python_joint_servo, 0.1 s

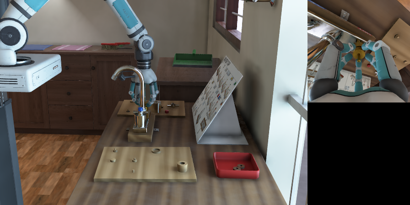R joints -25 37 109 0 34 -40, 515 212 896, 0 0 -100, 42 91 0, 38, tips 0 -27 147, 25 -8 146, 16 22 147, -16 22 147, -25 -8 147. Torso joints 736. Base. Camera 678 -1242 1352, -8 95 -30, 100 8 0
arm.servo_j([-0.433, 0.641, 1.910, 0.006, 0.588, -0.704])
arm.gripper.move(0.038)
arm.move_thumb(0.000, -0.027, 0.147)
arm.move_index(0.025, -0.008, 0.146)
arm.move_middle(0.016, 0.022, 0.147)
arm.move_ring(-0.016, 0.022, 0.147)
arm.move_little(-0.025, -0.008, 0.147)
torso.move(0.736)
base.move(0.000, 0.000, 0.000)

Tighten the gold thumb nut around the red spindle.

arm.servo_j([-0.434, 0.641, 1.910, 0.005, 0.588, -0.698])
arm.gripper.move(0.036)
arm.move_thumb(0.000, -0.025, 0.147)
arm.move_index(0.024, -0.008, 0.146)
arm.move_middle(0.015, 0.020, 0.147)
arm.move_ring(-0.015, 0.020, 0.147)
arm.move_little(-0.023, -0.008, 0.147)
